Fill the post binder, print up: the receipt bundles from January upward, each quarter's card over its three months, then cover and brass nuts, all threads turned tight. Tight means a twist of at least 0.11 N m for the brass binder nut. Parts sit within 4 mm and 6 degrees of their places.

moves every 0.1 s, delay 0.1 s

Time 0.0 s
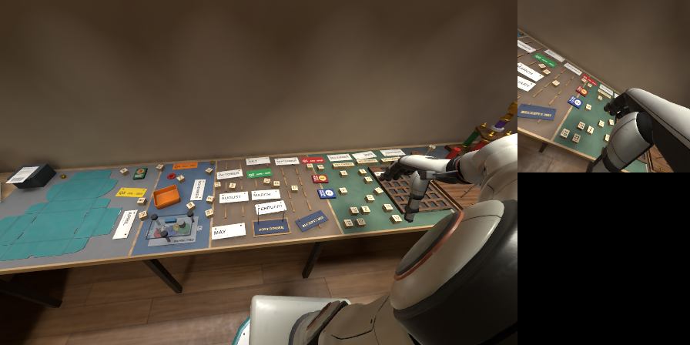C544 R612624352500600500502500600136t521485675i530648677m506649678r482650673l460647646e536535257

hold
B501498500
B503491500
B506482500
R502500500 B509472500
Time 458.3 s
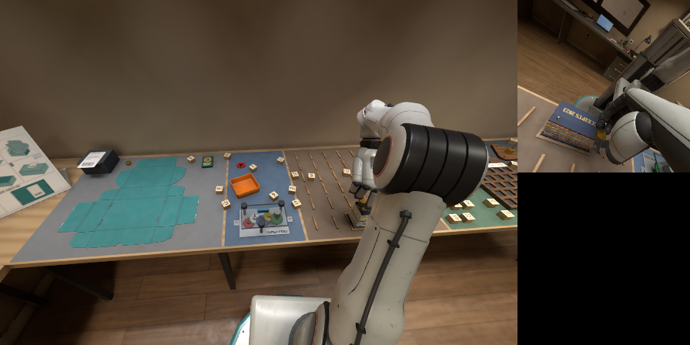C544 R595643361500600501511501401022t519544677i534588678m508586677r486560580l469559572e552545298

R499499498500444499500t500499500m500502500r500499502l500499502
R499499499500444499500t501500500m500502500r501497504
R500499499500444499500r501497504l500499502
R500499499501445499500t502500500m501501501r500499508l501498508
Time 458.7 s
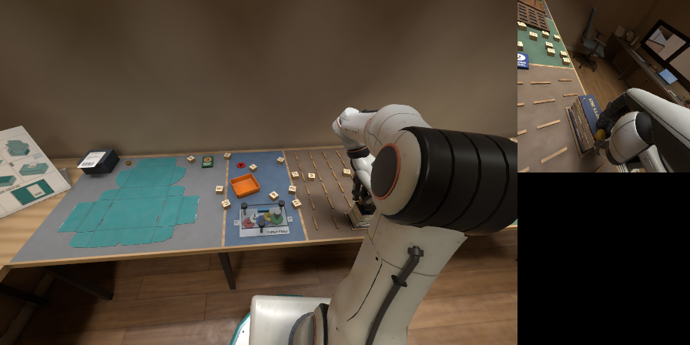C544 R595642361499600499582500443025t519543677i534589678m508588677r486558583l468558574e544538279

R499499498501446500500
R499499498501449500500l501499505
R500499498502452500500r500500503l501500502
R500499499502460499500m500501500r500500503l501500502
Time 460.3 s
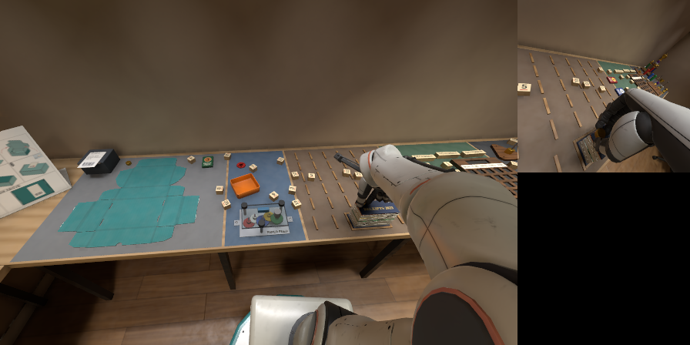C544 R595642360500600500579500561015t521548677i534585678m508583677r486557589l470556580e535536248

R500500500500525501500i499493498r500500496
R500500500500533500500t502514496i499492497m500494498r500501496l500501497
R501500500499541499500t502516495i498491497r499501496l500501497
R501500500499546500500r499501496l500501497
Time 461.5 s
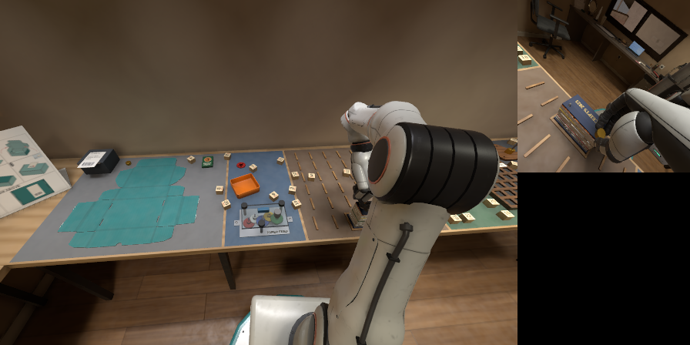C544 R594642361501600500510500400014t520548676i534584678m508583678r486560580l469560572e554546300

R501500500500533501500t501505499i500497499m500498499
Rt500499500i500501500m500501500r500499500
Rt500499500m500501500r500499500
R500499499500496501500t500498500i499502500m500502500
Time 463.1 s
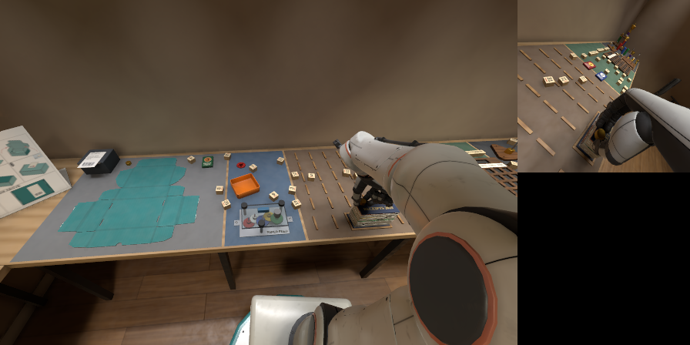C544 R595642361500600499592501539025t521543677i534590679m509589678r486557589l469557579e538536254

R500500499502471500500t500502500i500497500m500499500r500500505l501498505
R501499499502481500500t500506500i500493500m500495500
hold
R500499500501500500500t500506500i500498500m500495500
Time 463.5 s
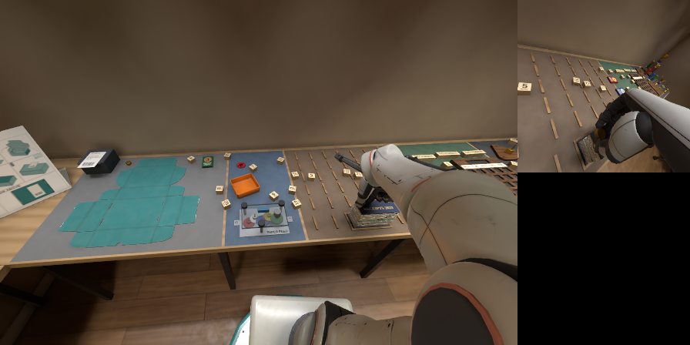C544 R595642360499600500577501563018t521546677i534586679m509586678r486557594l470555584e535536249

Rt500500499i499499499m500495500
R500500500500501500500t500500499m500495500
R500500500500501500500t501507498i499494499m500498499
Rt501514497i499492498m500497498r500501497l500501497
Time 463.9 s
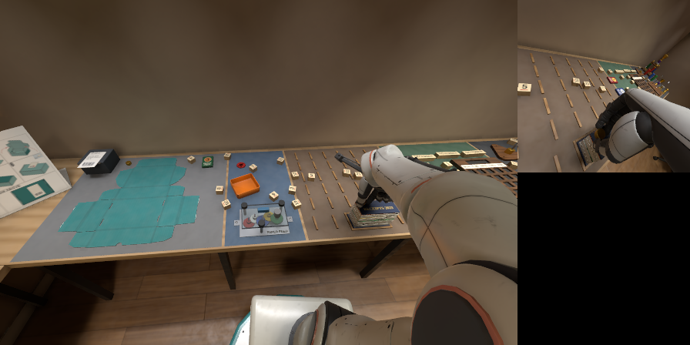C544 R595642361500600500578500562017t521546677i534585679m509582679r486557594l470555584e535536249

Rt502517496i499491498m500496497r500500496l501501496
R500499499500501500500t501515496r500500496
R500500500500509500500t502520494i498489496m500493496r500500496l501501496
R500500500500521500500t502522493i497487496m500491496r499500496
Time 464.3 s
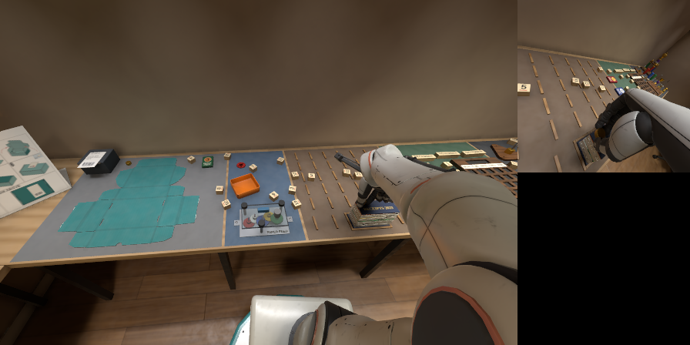C544 R595642360500600500582500558014t520548677i534584679m509583678r486557589l470556580e536536249

R500500500500530500500t504525491i497486495m499490495r499500496l501501497
R501500500499539500500t504528491i497485495m499489495r500501496l500501497
R501500501499546500500t504529490i497484494m499488495r500501496l500501497
R501500501499551500500m500490496r500501496l500501497
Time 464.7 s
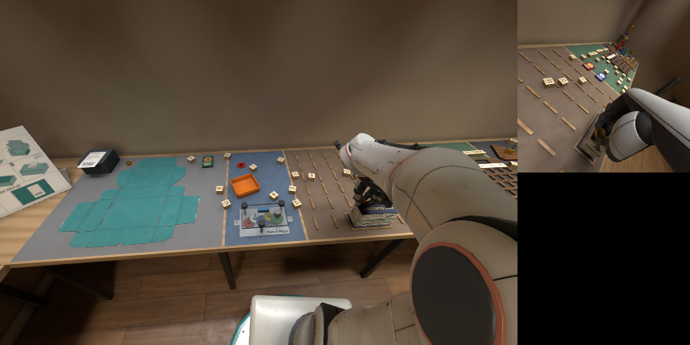C544 R595642360500600501600500505012t520549677i535584679m508581677r486557584l470558576e540535261

R501500501498554500500m500491496r500501497l500501497
R501500501498554500500r500501497
R501501501499555501500
R502501501499555501500t506529489r499502499
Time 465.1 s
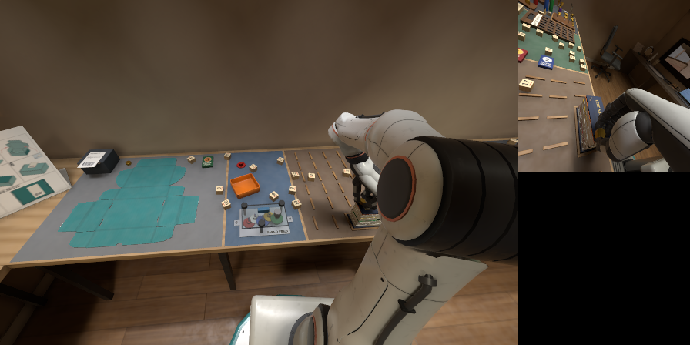C544 R595642361501600501571501429012t519549677i535584679m508580677r486558580l469559573e546539285

R502501500499554501500
R502501500499554501500
R502501500499552501500t505525492i497486496m500493497r500501499
R503500500500536501500t502510497i498494498m500497498
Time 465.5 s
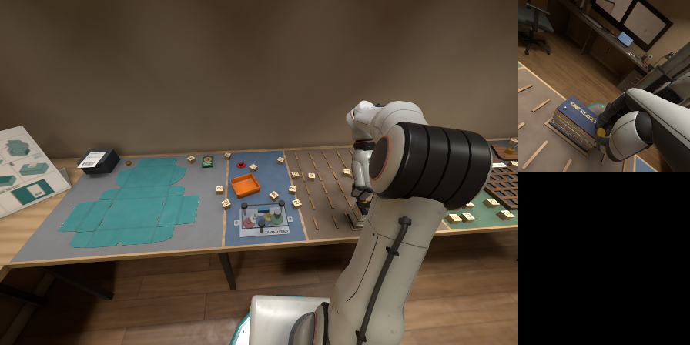C544 R595642361501600500497500400012t520549676i535584679m508581677r486560580l469559573e555547301

R503500499t500499500i499500500m500499500r500499500
Rt501498500i500501500m500500499r500499500
R501500499500497501500t501498500i500502500m500501500
R502499499500480500500t501499500i500502500m500502500
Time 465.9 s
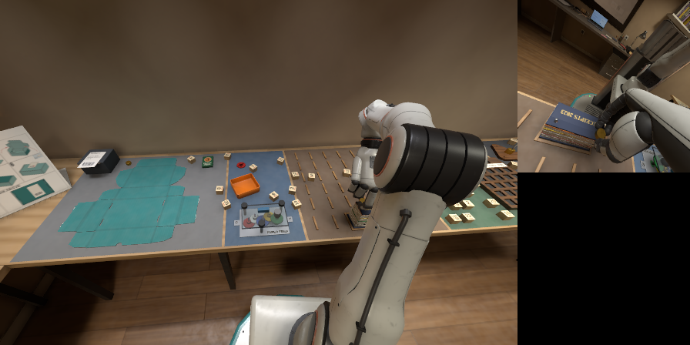C544 R595643361500600500487500401017t519546677i535586679m508583677r486559580l469559573e557548303

R501499498501458500500t501497500i500505499m500504500r500500501l500500501
R499498498501447500500t502496500i499505500m501505500r500497504l500499502
R499498499500445500500i499503499m501506500r500498508l501497508
R500499499500444499500t502499500i499500500m501503501l501498505
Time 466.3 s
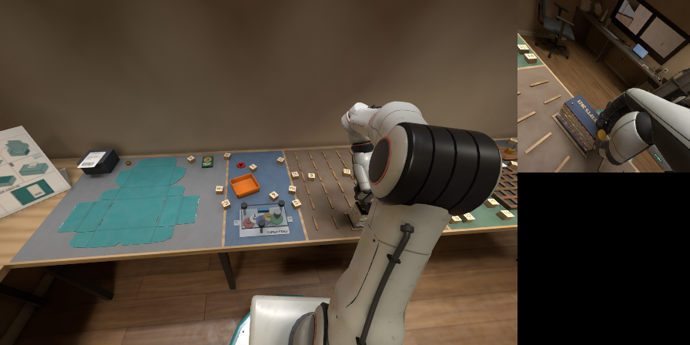C544 R595642361499600500555501417027t520542677i534590678m509589677r486557584l469557576e548542291

R500499498500445499500t501501500
R499499498500446499500r500500503l501498504
R499499499501447500500r500500503
R500499499501449500500r500500503
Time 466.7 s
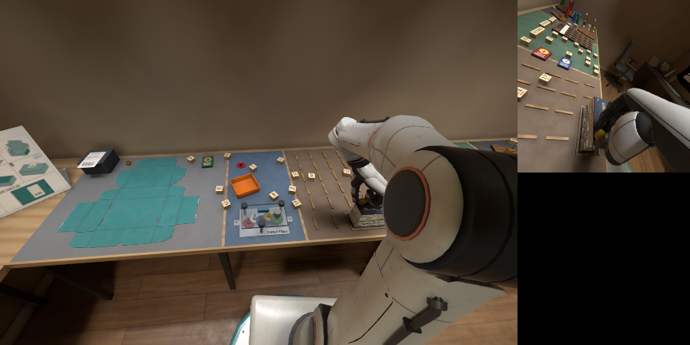C544 R595643361499600499599501485026t521543677i534590678m509590678r486557590l470555582e542536268

R500499498501452500500r500500503l500500502
R499499498501456499500r500500503l500501502
R499500499502463500500
R500500499502470500500t500502500i500498500m500498500
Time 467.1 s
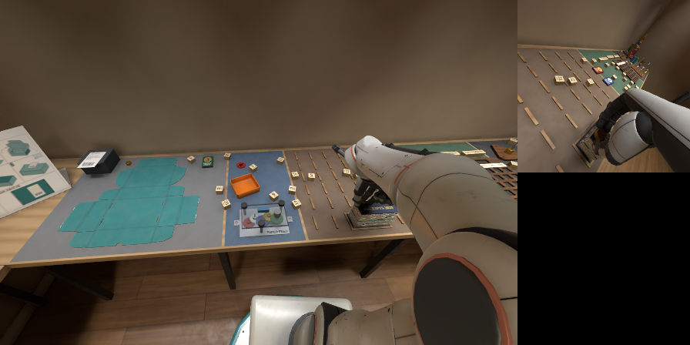C544 R595643361500600499587501549026t521543677i534590678m509590678r486557594l470555584e537536251

R501499499502481500500t500506500i500494500m500495500
R501498500
R501499500501500500500t500505500i500494500m500495500
R501499500500502500500t500500499i500499499m500495500
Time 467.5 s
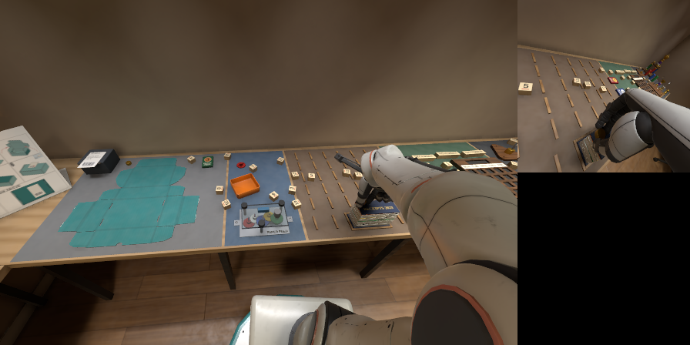C544 R595642361500600500577500563018t521546678i534585679m509585678r486557594l470555585e535536248

Rm500495500
R500500500t500511497i499494498m500497498r500500499l500500499
Rt502521495i498489498m499495497r500500496l501501497
Rt502524494i498488497m499493496l501501496
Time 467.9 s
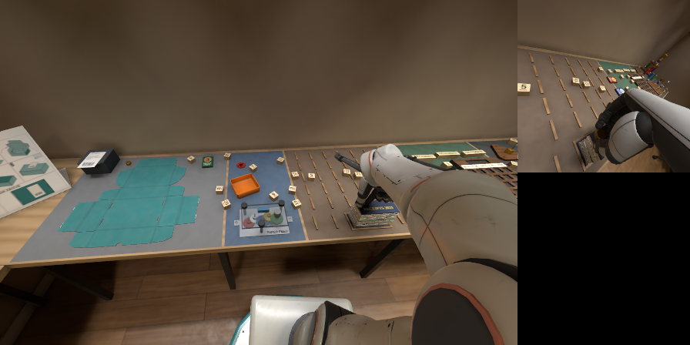C544 R595642361500600500578500562016t521547677i534584678m509582678r486557592l470556583e535536249

Rt503524493i498488496m499492496r500500496l501501496
R500500500500508500500t503526491i497486495m500491496r500500496l501501496
R500500500500520500500t504529490i497484494m500490495r500500496
R501500500500529500500r500501496l500501497
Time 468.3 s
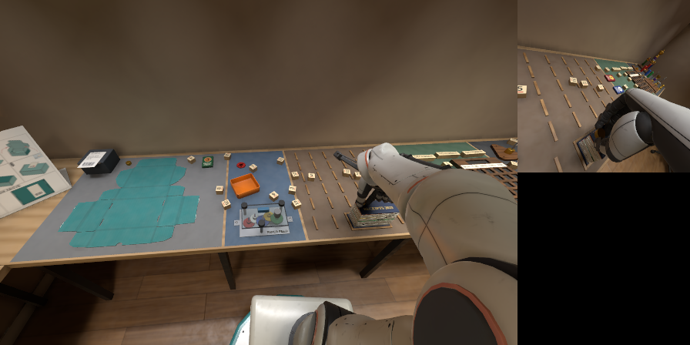C544 R595642360500600500586500551013t520548677i535584678m509582677r486557587l470557578e536536250

R501500500500535500500r500501496l500500497
R501500500499539500500r499501496l500501497
R501500500499540500500t506529490r499501496l500501497
R501500500499528500500
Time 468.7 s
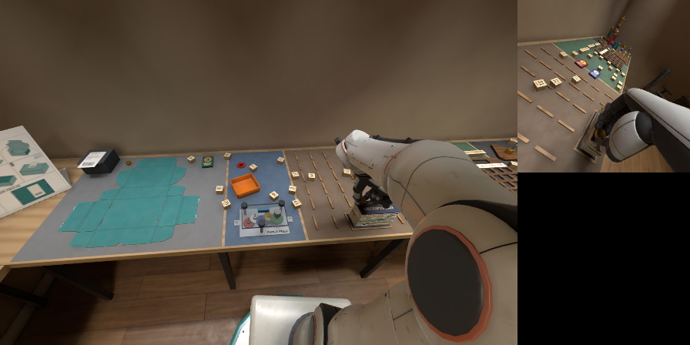C544 R595642360500600501600500497013t519548677i535582678m509582677r486558582l470558574e541535263

R501500500499512500500i496486495r500502498l500501498
hold
R501499499499500500500
Rt507529490r499502499
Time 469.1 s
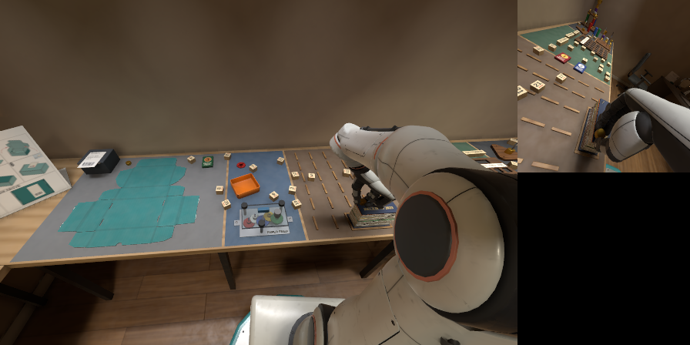C544 R595642361500600500599500487013t520548677i535583678m509582677r486559580l469559573e542536267

hold
R502500499500510500500
R502499499500525500500
R501500500500533500500
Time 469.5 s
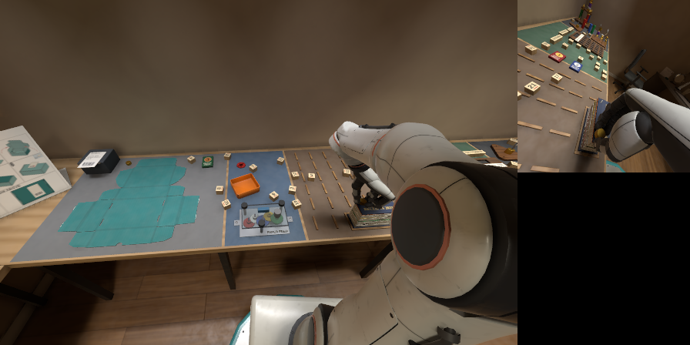C544 R595642360500600501595500470013t520548677i535583678m509582677r485561580l469559573e543536272

R501500500499534500500
R501500500499524500500
R502500499499511500500
hold
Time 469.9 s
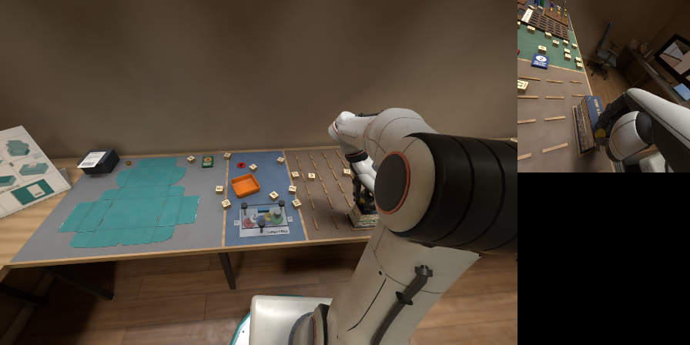C544 R595642361501600500579499439013t520548677i535582678m509582677r485561580l469559573e545539283

R502499499500500501500
Rt507530490i496485495
hold
R501500499500510500500
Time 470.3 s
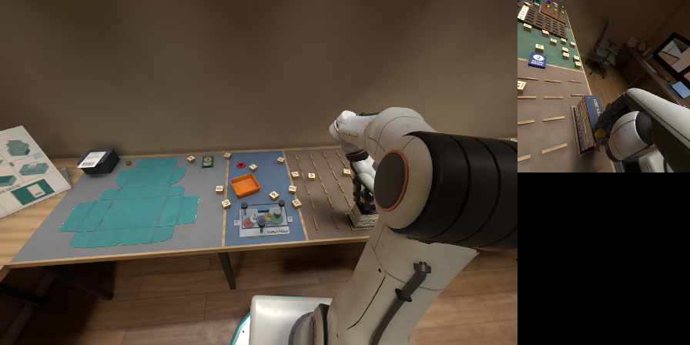C544 R595642361500600500579500439013t521548677i534583678m509582677r485561580l469559573e545539283

R501500499500525500500
R501500500500533500500
R501500500500534500500
R502499499499524500500
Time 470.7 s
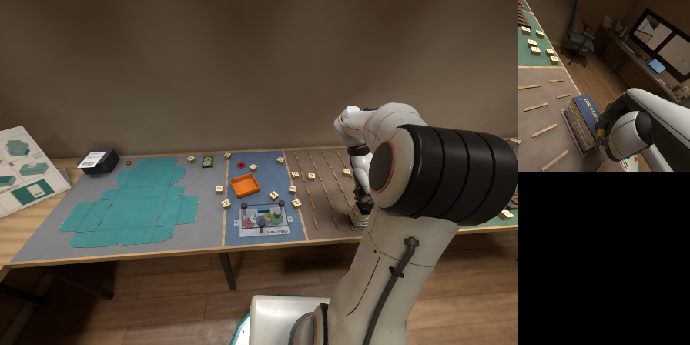C544 R595642361501600501547500412013t521548677i534583679m509582677r485561580l469559573e549542293

hold
R501499499500502501500
hold
hold
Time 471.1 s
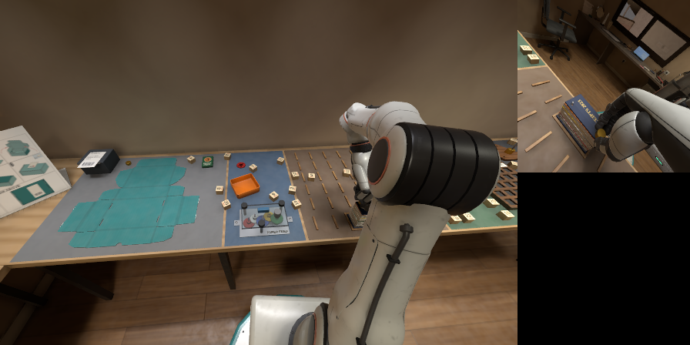C544 R595642361500600500539500408013t520548677i534582679m509583677r485561580l469559573e550544295

R501499498500504500500
R501499498500508500500
R501499499500510500500
R501500499500511500500
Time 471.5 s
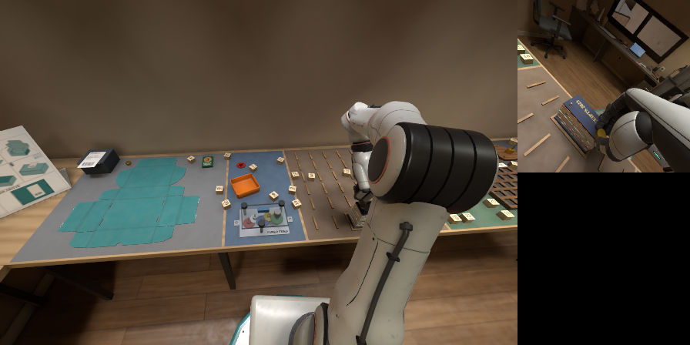C544 R595642361500600500530500405013t520548677i534582678m509583677r485561580l469559573e551544297

R501499499500508500500
Rt509529489m499488495
hold
hold
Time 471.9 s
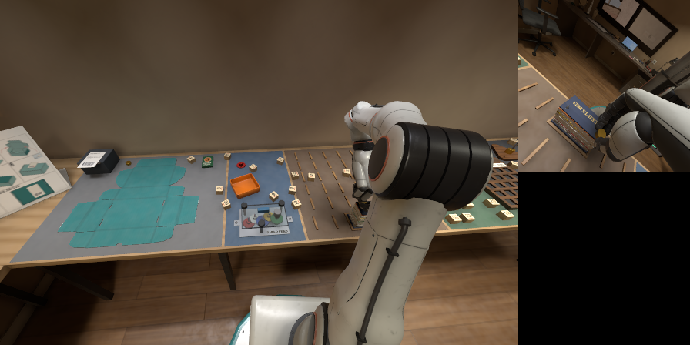C544 R595642361500600500523500403013t520549677i534582678m508583678r485561580l469559573e552545298

R501499498501508500500
R501499498501513500500
R500499499500510500500
hold
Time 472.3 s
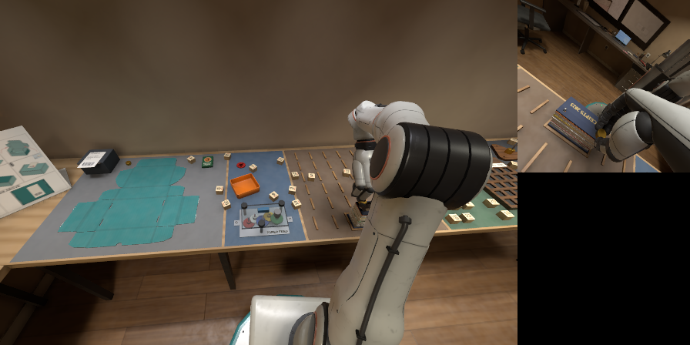C544 R595642361501600500512500401013t520549677i534582678m508584678r485561580l469559573e553546300

hold
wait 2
R500499499500500501500t505515495i498493497m500493497
R500499499500499501500t500499500i500499500m500499500
R500499499500499500500i500501500m500501500
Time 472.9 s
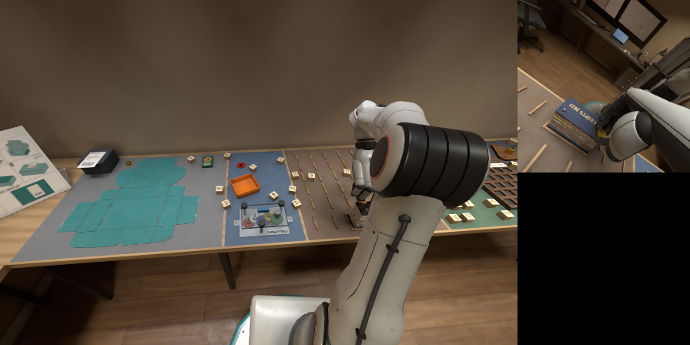C544 R595642361500600500512500401014t520548677i534582678m508584678r485561580l469559573e554546300

Rt500499500i500502500m500502500
Rt501500500i500503500m500503500
Rt501499500i500503500m500503500
Rt501497499i500506500m500504500r500499502l501498503
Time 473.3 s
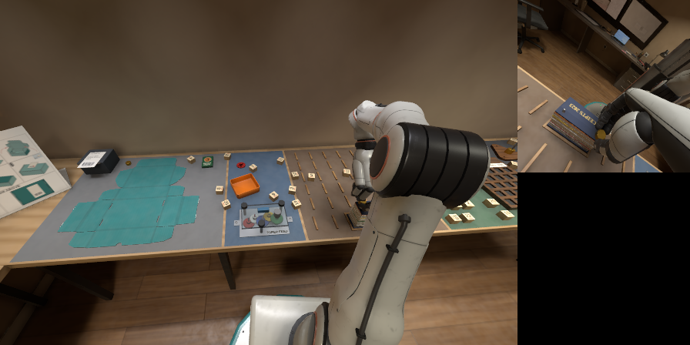C544 R595642361500600500513500401020t519545677i534585679m508586678r485561580l469559573e554546300

Rt502497499r500497509l501497505
R500500499500499500500t501499500r500499507l501497508
Rm501501500r500499504
R500499499t500498500i500503500m501504500r500500503l500500504
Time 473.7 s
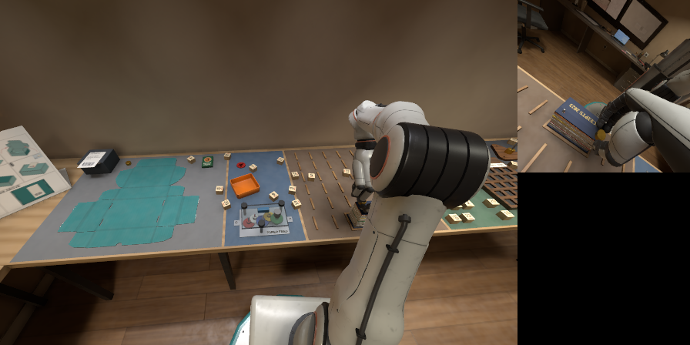C544 R595643361500600500513500401027t521542677i534590678m508590678r486559587l469556579e553546300

Rr500500503
Rr500500503l501500503
Rr500500503
R500496499
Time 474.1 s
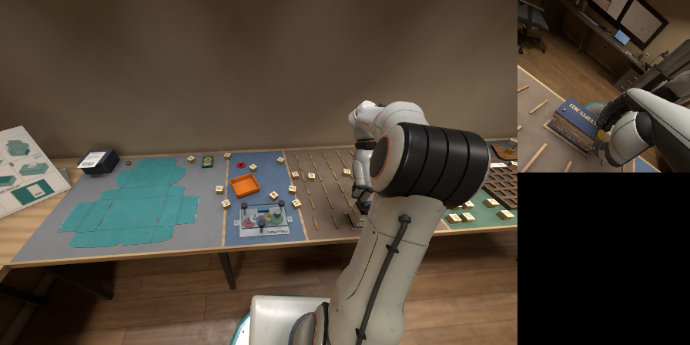C544 R595642361500600500513500401032t521540676i534593678m509593678r486558591l469556583e553546300

R500491499r500499502l500500501
R500485499
R500482499r500499502
R500482499
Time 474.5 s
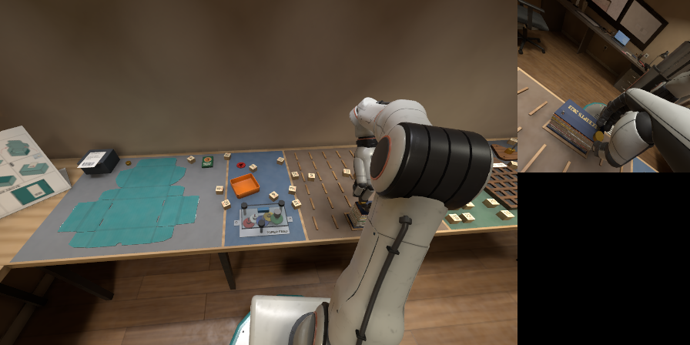C544 R595638361500600500513500401032t521540676i534593678m509593678r486557593l469556584e553545298

R500483499
R500488499l501500500
R500495499
hold
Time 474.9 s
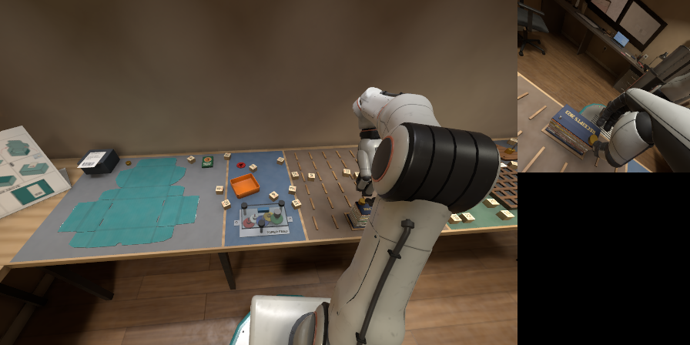C544 R595632361500600500513500401032t521540676i534593678m509593678r486557594l470556584e553545297

hold
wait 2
R500499499501500500500
hold
R499499498
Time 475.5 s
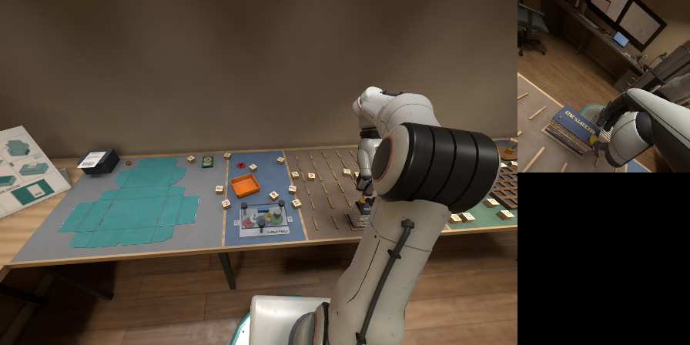C544 R595632361500600500513500401032t521540676i534593678m509593678r486557594l470556584e553545297

hold
hold
hold
B500502500
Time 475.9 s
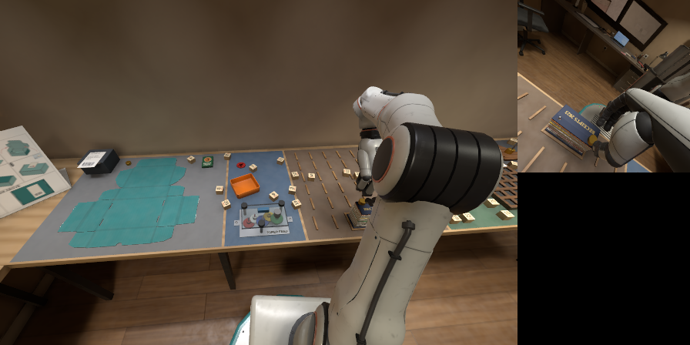C544 R595632360500600500513500401032t521540676i534593678m509593678r486557594l470556584e552544297

B500508500
B500516500
B500525500
B500533500
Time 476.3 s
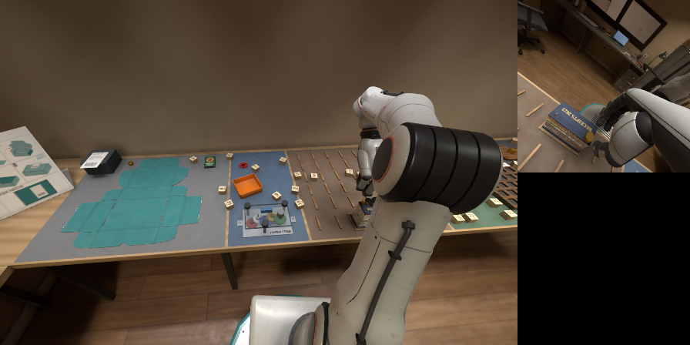C544 R595632360500600500513500401032t521540676i534593678m509593678r486557594l470556584e552544297

B500540500
B501547500
B501553500
B500558500
